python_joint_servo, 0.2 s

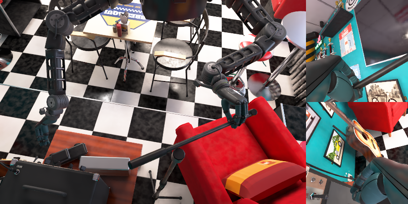R joints 54 71 -90 67 -149 33 5, 570 -702 321, 85 -3 -52, -32 -83 -47, 0, tips 14 44 123, 22 52 126, 4 50 126, -13 51 122. L joints 79 28 -88 96 -13 -82 114, 714 87 656, 85 -2 -52, -47 -43 -77, 0, tips 15 -43 123, 20 -52 124, 3 -44 123, -12 -46 121. Torso joints 585. Base. Camera 972 -276 1331, -49 11 -86, 14 99 5
right.servo_j([0.939, 1.240, -1.563, 1.171, -2.607, 0.573, 0.079])
right.gripper.move(0.000)
right.move_thumb(0.014, 0.044, 0.123)
right.move_index(0.022, 0.052, 0.126)
right.move_middle(0.004, 0.050, 0.126)
right.move_ring(-0.013, 0.051, 0.122)
left.servo_j([1.387, 0.487, -1.536, 1.674, -0.220, -1.438, 1.996])
left.gripper.move(0.000)
left.move_thumb(0.015, -0.043, 0.123)
left.move_index(0.020, -0.052, 0.124)
left.move_middle(0.003, -0.044, 0.123)
left.move_ring(-0.012, -0.046, 0.121)
torso.move(0.585)
base.move(0.000, 0.000, 0.000)

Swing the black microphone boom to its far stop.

right.servo_j([0.944, 1.245, -1.563, 1.177, -2.602, 0.578, 0.073])
right.move_thumb(0.014, 0.045, 0.122)
right.move_index(0.022, 0.050, 0.125)
right.move_middle(0.004, 0.049, 0.125)
right.move_ring(-0.013, 0.050, 0.122)
left.servo_j([1.514, 0.523, -1.534, 1.722, -0.081, -1.439, 1.773])
left.move_thumb(0.020, -0.078, 0.102)
left.move_index(0.019, -0.031, 0.114)
left.move_middle(0.005, -0.039, 0.119)
left.move_ring(-0.011, -0.042, 0.119)
torso.move(0.582)
